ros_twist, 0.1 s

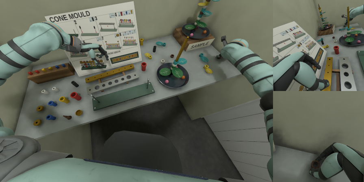R 726 -480 13, 52 8 -85, 16 -99 0, 11, tips 13 23 104, 13 55 105, 5 37 61. L 502 222 130, -18 -38 -91, -91 42 0, 21, tips 13 -16 105, 13 -62 105, 5 -37 62. Base. Camera 181 9 465, 45 8 -89, 12 -99 -3

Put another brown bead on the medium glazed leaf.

right_twist: {linear: {x: 0.000, y: 0.000, z: 0.000}, angular: {x: 0.00, y: 0.00, z: 0.00}}
right_gripper: {position: 0.000}
right_thumb: {thumb_x: 0.008, thumb_y: -0.004, thumb_z: 0.009}
right_index: {index_x: 0.000, index_y: 0.000, index_z: 0.000}
right_middle: {middle_x: 0.000, middle_y: 0.006, middle_z: -0.011}
left_twist: {linear: {x: 0.000, y: 0.000, z: 0.000}, angular: {x: 0.00, y: 0.00, z: 0.00}}
left_gripper: {position: 0.021}
left_thumb: {thumb_x: 0.000, thumb_y: 0.000, thumb_z: 0.000}
left_index: {index_x: 0.000, index_y: 0.000, index_z: 0.000}
left_middle: {middle_x: 0.000, middle_y: 0.000, middle_z: 0.000}
cmd_vel: {linear: {x: 0.000, y: 0.000}, angular: {z: 0.00}}
